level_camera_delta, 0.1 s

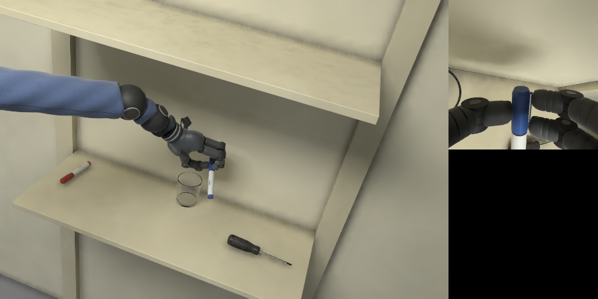R 95 749 1082, 71 65 26, 70 -64 -31, 15, tips 0 -21 158, 15 17 159, -15 16 160. Camera 940, 9 53 84, 99 -17 0

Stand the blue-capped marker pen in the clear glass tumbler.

R487484510533519490485t500505498i500496498m500496498
